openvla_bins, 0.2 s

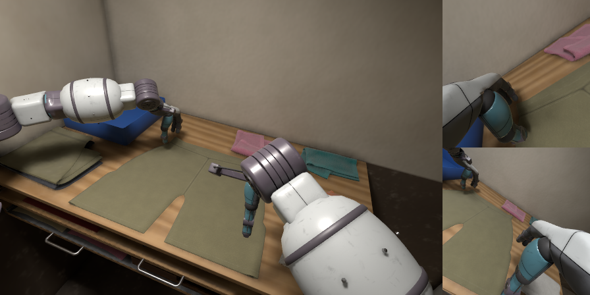R 84 150 648, -10 81 58, 35 -52 78, 119, tips 21 -13 152, 30 127 154, 6 128 154. L -214 -57 1108, -9 81 59, -35 53 -78, 69, tips 21 -13 153, 30 -103 155, 6 -103 154. Base. Camera 683, 9 -81 -58

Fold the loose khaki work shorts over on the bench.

103 121 135 128 123 125 222 128 133 128 128 123 128 128 122 128 128 128 128 128 128 128 149 128 128 128 128 128 128 128 128 128 128 128 128
